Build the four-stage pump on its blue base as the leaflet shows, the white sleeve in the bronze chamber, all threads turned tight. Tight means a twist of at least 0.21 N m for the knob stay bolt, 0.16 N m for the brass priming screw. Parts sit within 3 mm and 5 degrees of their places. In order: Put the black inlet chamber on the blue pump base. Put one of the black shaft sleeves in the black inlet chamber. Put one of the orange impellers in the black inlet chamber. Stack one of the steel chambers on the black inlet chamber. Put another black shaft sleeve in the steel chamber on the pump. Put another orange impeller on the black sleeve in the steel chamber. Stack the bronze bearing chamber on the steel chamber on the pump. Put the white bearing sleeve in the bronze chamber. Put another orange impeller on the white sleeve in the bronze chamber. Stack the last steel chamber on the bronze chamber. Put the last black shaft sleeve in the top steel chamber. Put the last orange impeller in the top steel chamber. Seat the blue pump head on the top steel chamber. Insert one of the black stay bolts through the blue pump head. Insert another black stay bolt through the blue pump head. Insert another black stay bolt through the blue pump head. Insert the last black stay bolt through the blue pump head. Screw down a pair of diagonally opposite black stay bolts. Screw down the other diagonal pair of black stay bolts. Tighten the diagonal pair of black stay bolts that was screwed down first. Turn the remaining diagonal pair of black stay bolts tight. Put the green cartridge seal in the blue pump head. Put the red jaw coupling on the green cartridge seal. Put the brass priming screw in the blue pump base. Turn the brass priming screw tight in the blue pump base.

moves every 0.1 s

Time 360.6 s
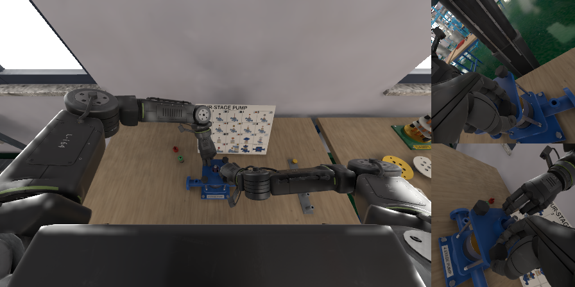C557 R510638299500600500442500581021t513523604i520558605m505556605r492535548l482535543e599589282 L487638321500600500472500596021t513477604i520442605m505443605r492465548l482465543e427560311 E500557

Ri498491498r499501499 Lt499494498i499505499m501503498r499499499
hold
R498498497500495500500t503508498i499494498m500495498r500501500 L499498498500495500500t499495499i499504499m500503499
R498499497500476500500t501502500i500498500m500499500r501500500 L499498498500476500500t500498500i500501500m500501500r501500500
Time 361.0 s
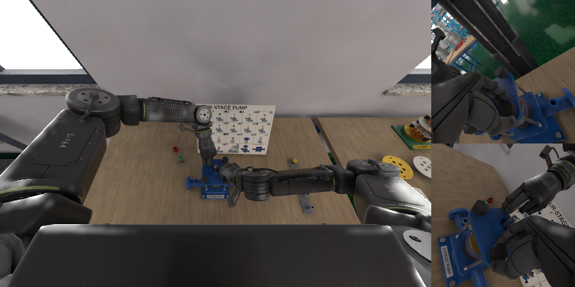C557 R510638299500600500442500581021t513523604i520558605m505556605r491536547l482535543e599589282 L487638321500600500472500596022t513477604i520442606m505442605r491464547l482465543e427560311 E500557

R498499497500454499500t500499500i501500500m500501500e516462514 L498498498501455500500t500501500i500499500m499500500e466497490
R498499497499439500500t500498500i501501500m500502500r500499500 L498499498501440500500m500499500
R499499498499434500500t500498500i500502500m500501500 L498499498500435500500t501502500i500498500m500498500e456488484
R499498499499435502500t500497500i500503500m500501499 L498499498500435499500t501502500i500498500m500498500
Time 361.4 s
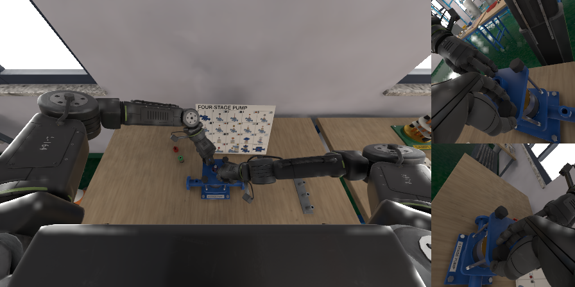C557 R510639298502600500406502534025t513521604i521559605m505560606r492535547l482535543e603576289 L487638321499600501424498565026t513478604i520440606m505441605r492464547l482465543e415559307 E500557

R500497501499439502500t500495500i500504500m500503499r500500501l500500501 L499499499500438499500t500505500i500496500m500496500r499501501l500500501e475471491
R501497504500452502500i500502500m501504499r500498503l500499503 L500499499500450498500m500496500r499501503l500501503
R501497505500467501500m501503500r500499505l501498503 L501498498500465498500i500498500m500498500
R501498502500478500500r500499503l500499504 L501498497500477498500i500501500r500501506l500501505
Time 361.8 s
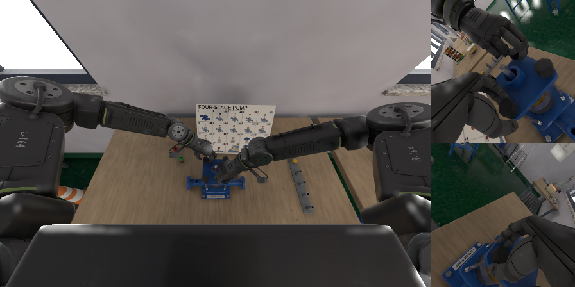C557 R510638299500600500403500476033t512517604i520562605m505563605r492534550l482534545e596558301 L487638321499600500400499510034t513483604i520437606m505436606r492465550l482466545e410549305 E500557

R500499499500483500500m500499500r500500502e492502505 L501499497500483499500i500501500l500500503
R500499498500485500500m500499500r500500502l500500502 L503499493498487499500e512485505
R500499499500485500500 L502499494498487500500t500501500r500500502l500500501e486514494
R500499499500485500500l500500501e497504502 L500499498500485500500e469537484
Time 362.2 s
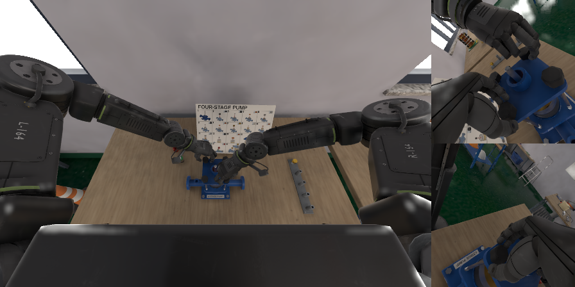C557 R510638299500600500409500458033t512517604i520562605m505563605r492534553l482533548e594559303 L488638320500600499400500493034t513483604i520437606m505437606r492466554l482466548e413543307 E500557

R498499499500485500500r500500502l500500501 L497500502501483501500r500500501
R498500498500483500500l500500501 L496500502502481500500r500500501l501500501e473541480
R499500499500469500500r500500502l501500502 L499500499501469501500e474552474
R501500499500453500500t500502500i500498500m500498500 L500500499501453501500t500498500i500503500m500503500l501501501
